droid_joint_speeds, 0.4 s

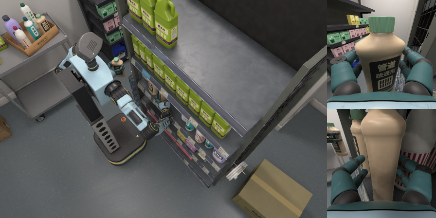R joints 2 74 -52 96 17 53 119, 396 -232 96, 51 86 0, 86 -51 0, 68, tips 19 -42 130, 19 42 131, -19 42 131, -19 -42 131. L joints -45 31 -44 128 73 74 13, 286 198 135, 94 35 0, 35 -94 -1, 79, tips 19 48 131, 19 -47 131, -19 -47 131, -19 47 131. Torso joints 731. Base. Camera -176 -1018 1655, 28 39 -88, 77 -63 -3

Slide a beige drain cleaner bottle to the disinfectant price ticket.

[-0.26, 0.22, 0.04, 0.04, 0.33, 0.17, -0.28, 0.39, 0.000, 0.000, 0.000, 0.000, 0.000, 0.000, 0.000, 0.000, 0.000, 0.000, 0.000, 0.000, 0.00, 0.00, 0.00, 0.00, 0.00, 0.00, 0.00, 0.43, 0.000, 0.000, 0.000, 0.000, 0.000, 0.000, 0.000, 0.000, 0.000, 0.000, 0.000, 0.000, 0.000, 0.000, 0.000, 0.000]
